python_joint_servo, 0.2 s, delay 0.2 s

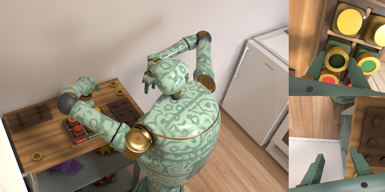R joints 122 56 -125 131 -112 83 -134, 363 -238 992, 1 1 -100, 0 100 1, 53. L joints 113 21 -126 92 125 -75 161, 504 132 956, 2 7 -100, -97 22 0, 46. Torso joints 346. Base. Camera -378 824 2238, 41 -57 -71, -74 -66 10
right.servo_j([2.127, 0.979, -2.177, 2.290, -1.957, 1.455, -2.331])
right.gripper.move(0.053)
left.servo_j([1.977, 0.363, -2.194, 1.602, 2.181, -1.317, 2.814])
left.gripper.move(0.046)
torso.move(0.346)
base.move(0.000, 0.000, 0.000)

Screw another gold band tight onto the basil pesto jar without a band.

left.servo_j([1.942, 0.403, -2.170, 1.600, 2.170, -1.273, 2.765])
left.gripper.move(0.036)
